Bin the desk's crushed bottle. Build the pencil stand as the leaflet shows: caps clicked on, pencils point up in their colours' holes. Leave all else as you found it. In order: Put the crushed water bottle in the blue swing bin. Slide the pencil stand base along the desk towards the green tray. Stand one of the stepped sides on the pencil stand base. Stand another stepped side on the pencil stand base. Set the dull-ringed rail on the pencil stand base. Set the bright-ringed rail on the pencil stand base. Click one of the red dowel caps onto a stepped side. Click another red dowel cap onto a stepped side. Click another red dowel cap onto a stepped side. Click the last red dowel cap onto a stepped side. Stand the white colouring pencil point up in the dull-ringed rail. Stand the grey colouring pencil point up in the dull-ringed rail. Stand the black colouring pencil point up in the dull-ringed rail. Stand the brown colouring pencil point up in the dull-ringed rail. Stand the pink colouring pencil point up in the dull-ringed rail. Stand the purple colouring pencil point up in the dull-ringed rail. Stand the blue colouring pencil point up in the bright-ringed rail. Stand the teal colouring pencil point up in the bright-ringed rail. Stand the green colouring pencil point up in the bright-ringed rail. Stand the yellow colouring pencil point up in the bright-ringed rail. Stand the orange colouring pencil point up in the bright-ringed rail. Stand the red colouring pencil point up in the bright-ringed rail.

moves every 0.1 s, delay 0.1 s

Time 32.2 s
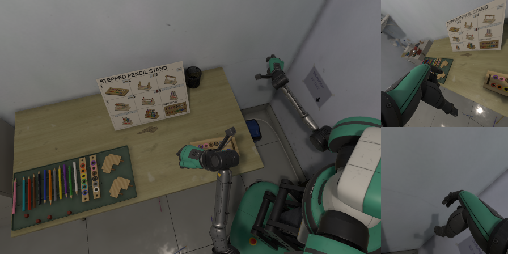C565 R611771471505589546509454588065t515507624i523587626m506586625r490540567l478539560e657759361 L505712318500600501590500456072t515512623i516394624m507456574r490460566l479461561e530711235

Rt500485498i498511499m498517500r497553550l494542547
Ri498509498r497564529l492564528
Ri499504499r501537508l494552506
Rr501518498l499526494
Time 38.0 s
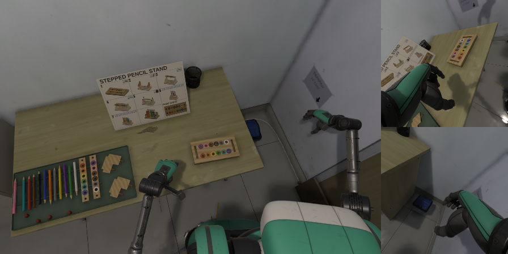C565 R654775383486599496477500597064t515507624i521586625m504587625r488587622l473587610e660742283 L483755317501600500462500408044t515494625i515414625m506456574r490460566l478461560e459735216

B500530447
B500526454
B500522461
B500517469
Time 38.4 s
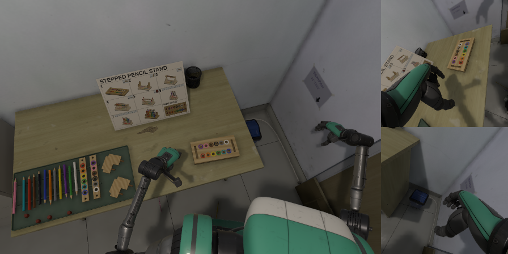C565 R664775367485599499493500600064t515507624i521586625m504587625r488587622l473587610e653742265 L485755330501600500447500415044t515494625i515414625m506456574r490460566l478461560e443735237

B500513477
B500508485
B499504493
B498504499
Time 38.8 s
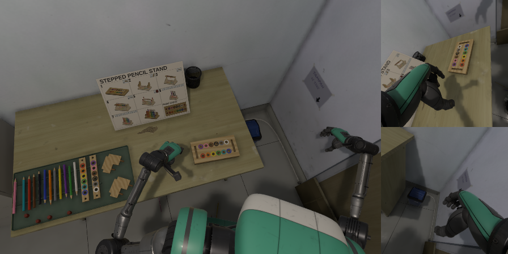C565 R667775362485599499498501600064t515507624i521586625m504587625r488587622l473587610e651742261 L486755334501600500443500418044t515494625i515414625m506456574r490460566l478461560e439735242

B495510502
B491519503
B487527503
R496496499500500499500 B484534504
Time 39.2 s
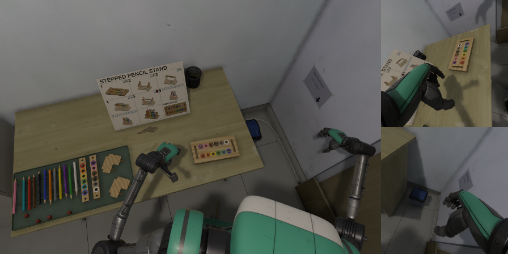C565 R660776361485599499497501600064t515507624i521586625m504587625r488587622l473587610e643742259 L479755331500600500444500417044t515494625i515414625m506456574r490460566l478461560e432735240

B481539505
B479542506
B478544506
B478545505
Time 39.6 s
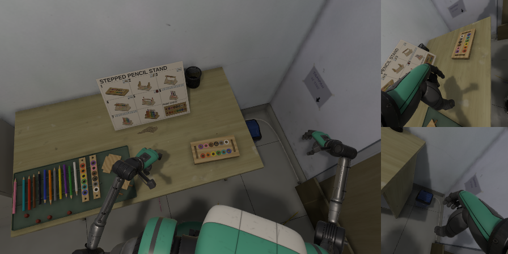C565 R639775357485599499496501600064t515507624i521586625m504587625r488587622l473587610e624742255 L459755325501600500445500416044t515494625i515414625m506456574r490460566l478461560e413735233

B478545505
B479542505
B481538505
B484533504
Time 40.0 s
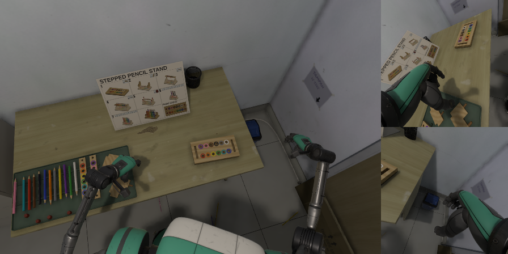C565 R617775352486599499494501600064t515507624i521586625m504587625r488587622l473587610e605742251 L437755317501600500446501416044t515494625i515414625m506456574r490460566l478461560e394735225

B487527504
B490519503
B494511502
B499507501
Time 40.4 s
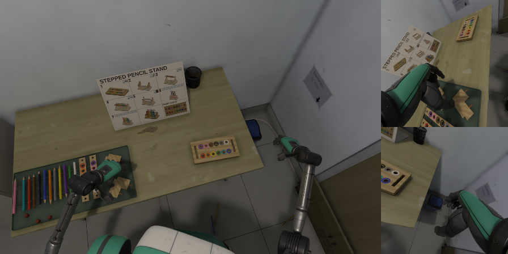C565 R606775350486599498493501600064t515507624i521586625m504587625r488587622l473587610e595742248 L427755314501600500447501415044t515494625i515414625m506456574r490460566l478461560e385735221

B502513506
B504527513
B506541520
B507549523
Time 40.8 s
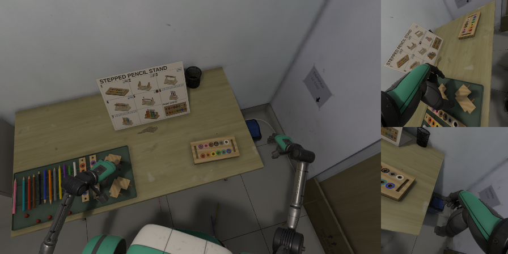C565 R594776356485599498490501600064t515507624i521586625m504587625r488587622l473587610e584742254 L416754314500600500450500413044t515494625i515414625m506456574r490460566l478461560e375735220

B506548522
R500500500 B505539518
B503524512
hold
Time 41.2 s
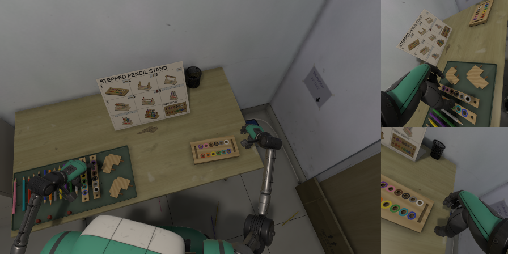C565 R568775366487599497485501599064t515507624i521586625m504587625r488587622l473587610e568742262 L393755314502600500454501411044t515494625i515414625m506456574r490460566l478461560e360735218

hold
hold
hold
hold
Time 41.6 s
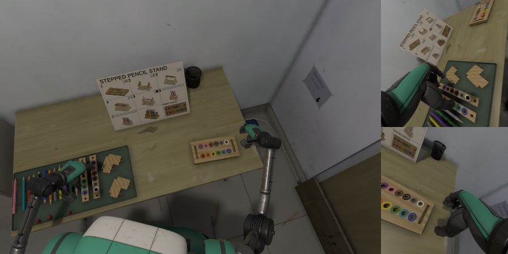C565 R569775366486599497485501599064t515507624i521586625m504587625r488587622l473587610e566742263 L394755313500600500455500411044t515494625i515414625m506456574r490460566l478461560e359735217

hold
hold
hold
hold
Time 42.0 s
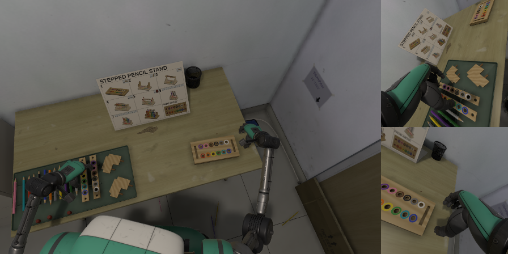C565 R568775366486599497485501599064t515507624i521586625m504587625r488587622l473587610e565742263 L393755314501600500455500411044t515494625i515414625m506456574r490460566l478461560e358735217

hold
R500512499500501500500
R500525499500502500500
R501536499500502500500
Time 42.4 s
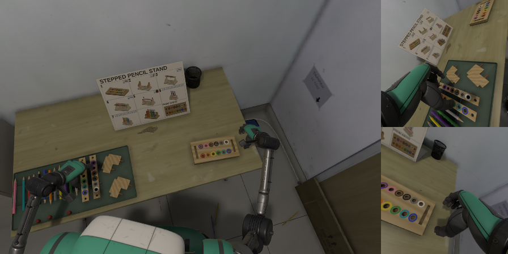C565 R569780366486599497486501599064t515507624i521586625m504587625r488587622l473587610e565743262 L393755314501600500455500411044t515494625i515414625m506456574r490460566l478461560e358735217

R500536499501502500500
R494528498
R487517497
R478507495
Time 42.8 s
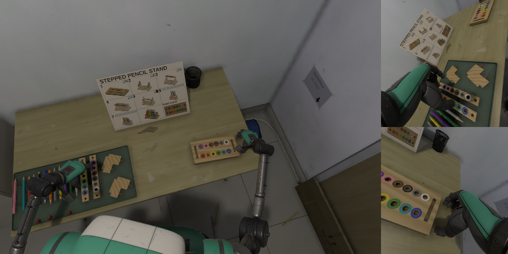C565 R566792365486599498488500599064t515507624i521586625m504587625r488587622l473587610e562746260 L393755314501600500455500411044t515494625i515414625m506456574r490460566l478461560e358735217

R470502492500499499500
R462501490
R456501489499498501500t505499500i502499500
R453501488t506499500
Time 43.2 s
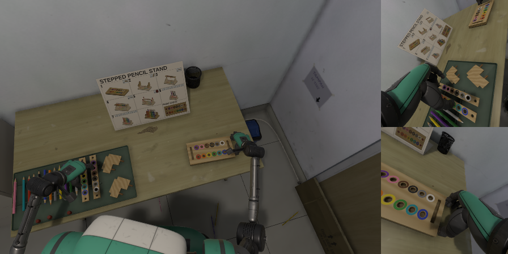C565 R555793362487599498488500599064t510508624i518588625m504587625r488587622l473587610e559751256 L394755314500600500455500411044t515494625i515414625m506456574r490460566l478461560e359735217

R452501488499497501500t507498500
R454501488t508498500i503498500
R454501487500497501500t509498500i504498500
R454500486500498501500t509499501
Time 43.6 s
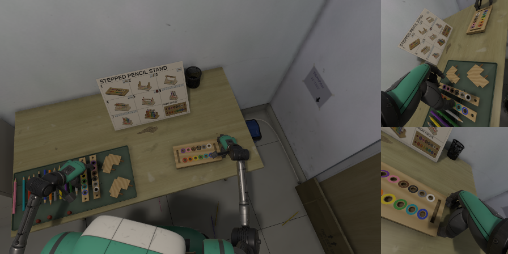C565 R538793358487599498486500599064t512508624i518587625m504587625r488587622l473587610e554754252 L394755314501600500455500411044t515494625i515414625m506456574r490460566l478461560e358735217

R454500484499500501500t509499501i505498501
R455500483499501501500t509499501i505498501
R456500482499502501500t509499501i505498501
R457500482500502501500i505497500
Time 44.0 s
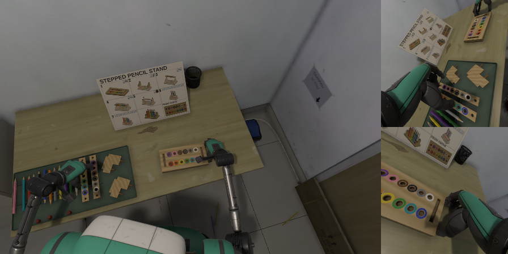C565 R524793353487599498487500599065t514507624i520587625m504587625r488587622l473587610e550757249 L393755314501600500455500411044t515494625i515414625m506456574r490460566l478461560e358735217

R456500483500501501500t508499500
R455500483499501501500t502503500i501499500m500499500
R456499484499502501500t500508500i499497500m500498500
R466499488t500512499i499494500m500496500
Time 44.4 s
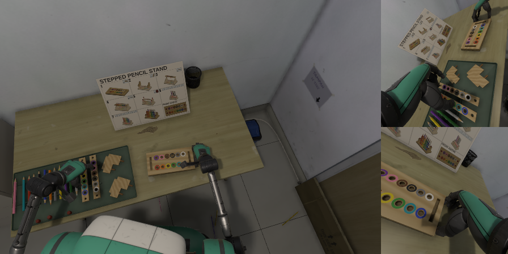C565 R507793346487599498492501600063t513509625i520587625m504586625r488587622l473587610e541761244 L393755314501600500455500411044t515494625i515414625m506456574r490460566l478461560e358735217

R477500492m500497500e495502498
R487500495t504505500i502495500m500499500
Rt503499500i502497500m500501500
Rt503496500i502499500
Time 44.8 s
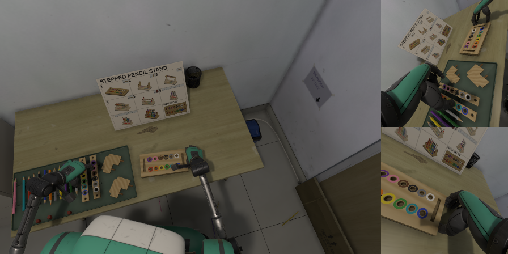C565 R502793344486599498492501600053t513516624i519585625m504584625r488587622l473587610e540762243 L393755314501600500455500411044t515494625i515414625m506456574r490460566l478461560e358735217

Rt503496500m500502500
R499498499500500500500t502496500i501500500 L499501501500499499500i500499500
R508491501t502496500 L501505505500494497500
R516480503 L503510511501488494500
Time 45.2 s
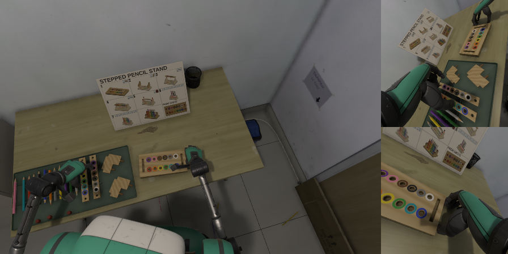C565 R502792344486599498492501600058t514512624i520585625m504585625r488587622l473587610e540762243 L393756314503600500458501409044t515494625i515413625m506456574r490460566l478461560e359735217

R514462503t501496500i501501500r500499500l500500499 L505516517502482491500
R506450501m500501500r499500500l500503499 L506520521502478489500
R501453500 L506522522502476488500
R500466500i500501500l499504499 L506522522502476488500
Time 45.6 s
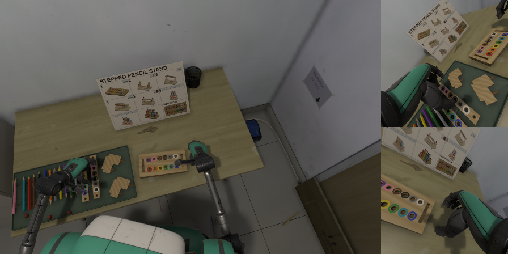C565 R506774345486599499492500600063t515508624i521586625m504586625r487587622l473587610e542760249 L396764323517598505487507401044t515494625i515413625m506456574r490460566l478461560e364742218

R501480500499500500500l499503499 L506522522502476488500
R502490500r501500500 L506522522502476489500
R502497500 L506522522502475489500
L506522522502475488500
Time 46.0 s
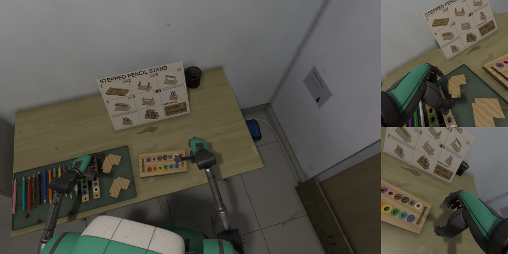C565 R506769345486599498492501600063t515508624i521586625m504586625r488587621l473588610e542759252 L400773332530594515523508403044t515494625i515413625m506456574r490460566l478461560e376752220

R501501500 L506522521502476488500
L506521520501477489500
L506517516501481491500
L505512512501486494500
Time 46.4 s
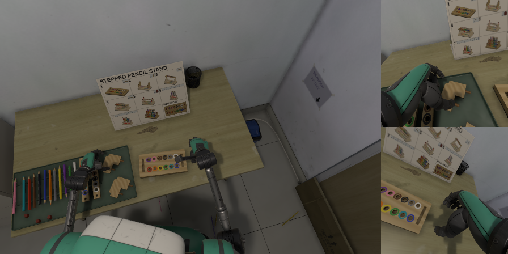C565 R507769345486599498492501600063t515508624i521586625m504586625r488587621l473588610e543759251 L403781341539588527553502415044t515494625i515413625m506456574r490460566l478461560e391760224

L503508507501491496500
L501504504501495498500
hold
L500501501500499500500
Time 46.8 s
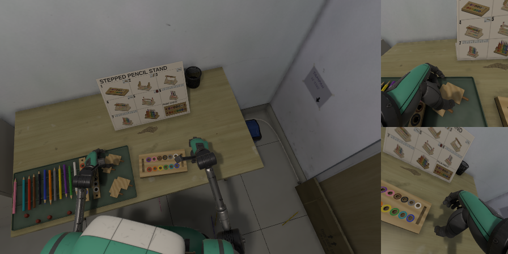C565 R506769345486599498492501600063t515508624i521586625m504586625r488587621l473588610e543759251 L404784343539586531560501420044t515494625i515413625m506456574r490460566l478461560e396762225

hold
hold
hold
L500511500
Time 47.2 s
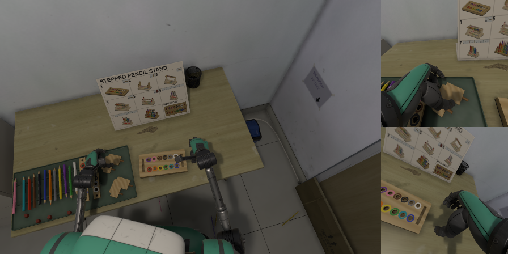C565 R506769345486599498492501600063t515508624i521586625m504586625r488587621l473588610e543759251 L404784344539587531561501421044t515494625i515413625m506456574r490460566l478461560e396762225

L500521501501500499500
L500523501
L500516500
L500509500
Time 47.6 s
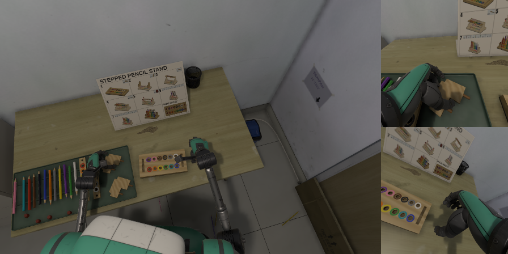C565 R506769345486599498492501600063t515508624i521586625m504586625r488587621l473588610e543759251 L404792344540586532561501421044t515494625i515413625m506456574r490460566l478461560e397762224

hold
hold
Lt500499500i500503500
Lt500496500i500505500
hold
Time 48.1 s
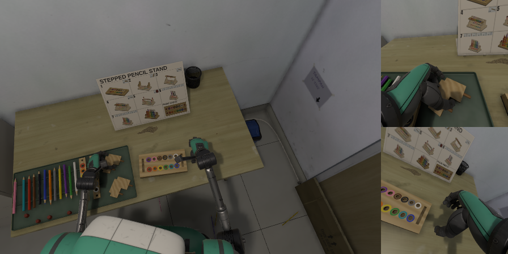C565 R506769345486599498492501600063t515508624i521586625m504586625r488587621l473588610e543759251 L404793344540586532561501421043t516493625i515415625m506456574r490460566l478461560e398762224

Li500505500
Lt499496500i500505500
Lt499496500i500505500
Li500505500
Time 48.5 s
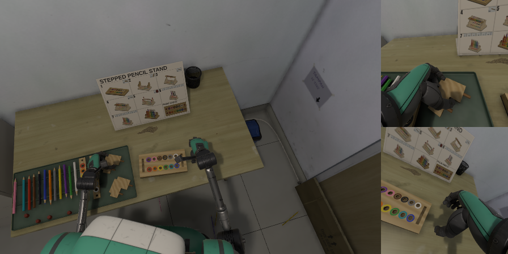C565 R507769345486599498492501600063t515508624i521586625m504586625r488587621l473588610e543759251 L404793344540586532561501421038t516492625i515420625m506456574r490460566l478461560e398762224

Lt499496500i500505500
Lt499500500i500501500
Lt499493500i501506499r500500499l501500499
Lt499486499i501512498m500500497r500500497l501500497
Lt500481498i502517497
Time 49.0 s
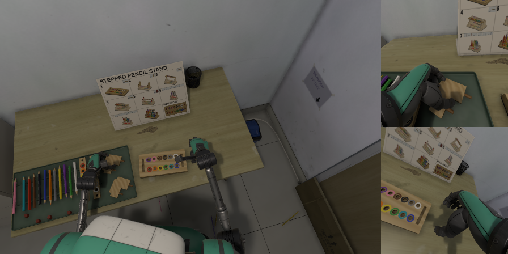C565 R507769345486599498492501600063t515508624i521586625m504586625r488587621l473588610e543759251 L404793344540586532561501421036t517491625i515424625m506456574r490460566l479461559e398762224

Lm500500497r500500497l501500497
Lt500480498i502517497m500500497r500500497l501500497
Lt499480498m500500497
Lm500500497r500500497l500500498
Lt499481498m500500497r500500497l500500498
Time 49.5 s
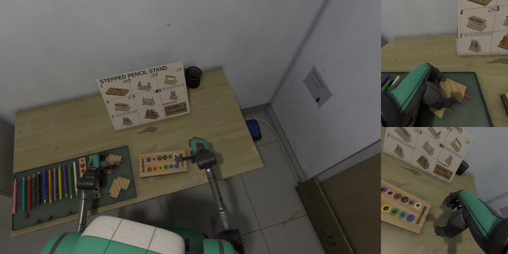C565 R507769345486599498492501600063t515508624i521586625m504586625r488587621l473588610e543759251 L404793344540586532561501421033t517489625i515426625m506456569r490460561l479461555e398762224

R499498500t500504500i500496500m500497500r500497500l500500499 L500498500
R495489501501494503500t500510500i500491500m500492500r500492500l500495500 L501486500499500500500m500500497r500499498l500499498
R489477502503487507500t500513500i500487500m500488500r500488500l500492499 L505471501498501498500
R485466503506480510500t500512500i500488500m500488500r500488500 L518462503494501491500t500488498i501510498m500500497
